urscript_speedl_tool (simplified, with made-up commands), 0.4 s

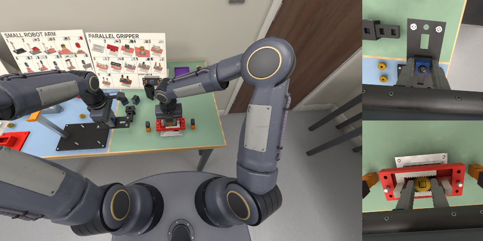R -51 604 361, 0 100 0, 100 0 7, 28. L -300 538 333, 0 100 0, 8 0 -100, 29. Base. Head -4 58. Camera 670, 0 85 53, 100 0 0

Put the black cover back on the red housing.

right: speedl(in_tool([0.000, 0.003, -0.111, 0.00, 0.00, 0.00]), a=5)
right: rq_move(156)
left: speedl(in_tool([0.000, 0.000, 0.000, 0.00, 0.00, 0.00]), a=5)
left: rq_move(255)
set_base([0.000, 0.000, 0.000])
set_head([0.00, 0.00])
